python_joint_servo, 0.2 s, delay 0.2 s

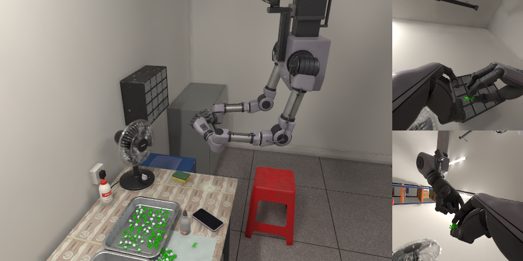R joints 9 -2 78 117 -64 -157, 550 -4 1073, 85 53 -3, -36 61 71, 7, tips 15 34 125, 21 57 126, 5 55 125, -12 42 58, -28 39 52. L joints 7 2 87 112 -50 -91, 556 36 1084, 55 -77 -32, -31 17 -93, 14, tips 15 -26 108, 23 -67 110, 5 -44 74, -11 -40 66, -27 -38 59. Torso joints 630. Base. Camera 451 1563 1797, 6 -89 -45, -100 -6 -2
right.servo_j([0.159, -0.030, 1.356, 2.038, -1.110, -2.739])
right.gripper.move(0.007)
right.move_thumb(0.015, 0.034, 0.125)
right.move_index(0.021, 0.057, 0.126)
right.move_middle(0.005, 0.055, 0.125)
right.move_ring(-0.012, 0.042, 0.058)
right.move_little(-0.028, 0.039, 0.052)
left.servo_j([0.127, 0.031, 1.510, 1.949, -0.874, -1.590])
left.gripper.move(0.014)
left.move_thumb(0.015, -0.026, 0.108)
left.move_index(0.023, -0.067, 0.110)
left.move_middle(0.005, -0.044, 0.074)
left.move_ring(-0.011, -0.040, 0.066)
left.move_little(-0.027, -0.038, 0.059)
torso.move(0.630)
base.move(0.000, 0.000, 0.000)

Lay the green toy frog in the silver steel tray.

right.gripper.move(0.000)
right.move_thumb(0.016, 0.043, 0.122)
right.move_index(0.021, 0.051, 0.124)
right.move_middle(0.005, 0.052, 0.124)
right.move_little(-0.027, 0.040, 0.052)
left.move_index(0.023, -0.066, 0.110)
base.move(0.004, 0.004, 0.008)
